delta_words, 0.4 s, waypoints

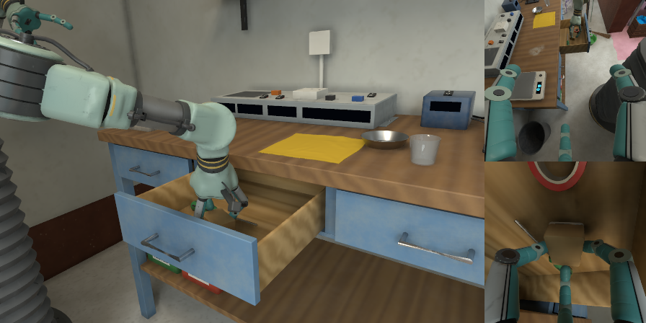R -80 338 660, -8 92 39, -100 -9 2, 49, tips 0 -35 146, 31 18 146, -23 13 145. L -587 -62 1067, 66 65 -38, -29 -25 -92, 142, tips 0 82 147, 71 -41 147, -71 -41 147. Camera 380, -2 32 95, 100 6 0

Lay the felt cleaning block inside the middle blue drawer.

R down 14 tipaway 0 open 1t500499500i501501500m499501500 L right 0 tipaway 0
